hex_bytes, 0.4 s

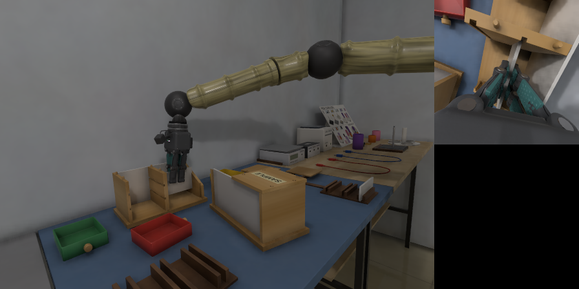R -144 220 725, -10 99 -8, -61 0 79, 4. Base. Camera 306, -1 16 99, 100 5 0

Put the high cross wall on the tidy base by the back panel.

7DA7FE933800800800FFF800800800
